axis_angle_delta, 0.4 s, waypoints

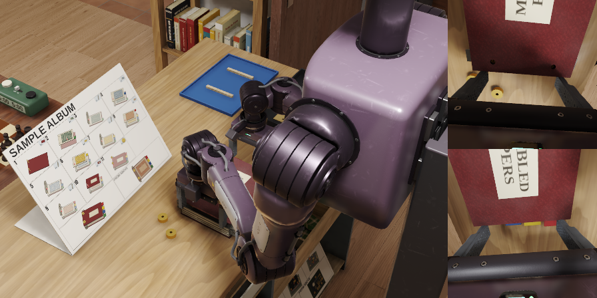R 433 -258 56, -1 -1 -100, 100 0 -1, 110. L 431 -26 59, -1 1 -100, -100 0 1, 110. Base. Camera -228 842 1204, 43 -62 -65, -83 -56 0

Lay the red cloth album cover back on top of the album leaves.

right position: 0.0 0.2 0.3; rotation: 0.50 -0.62 0.60 0.4; gripper: 11.0
left position: 0.0 -0.3 0.2; rotation: -0.95 0.29 0.14 0.3
base: 0.0 0.0 0.0
